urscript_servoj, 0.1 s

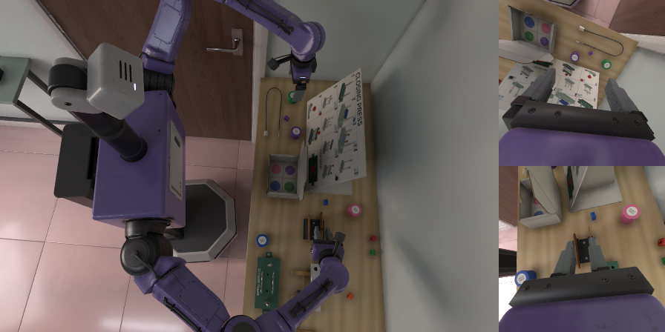R joints 99 48 51 81 -11 -52 106, 576 -197 134, 11 68 -72, 99 -16 0, 28. L joints 152 35 27 99 -19 -86 54, 506 264 345, 0 0 -100, 0 100 0, 94. Torso joints 815. Base. Camera 315 -288 1177, 2 32 -95, 100 -7 0
servoj([1.7334, 0.8438, 0.8940, 1.4164, -0.1902, -0.9003, 1.8440]) # right
rq_move(179) # right
servoj([2.6460, 0.6141, 0.4751, 1.7234, -0.3387, -1.5061, 0.9378]) # left
rq_move(0) # left
set_torso([0.815])
set_base([0.000, 0.000, 0.0000])

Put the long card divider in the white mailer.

servoj([1.6695, 0.7667, 0.8849, 1.2765, -0.1742, -0.9285, 1.8136]) # right
servoj([2.6471, 0.6150, 0.4747, 1.7247, -0.3381, -1.5067, 0.9381]) # left
set_base([0.000, 0.000, 0.0001])
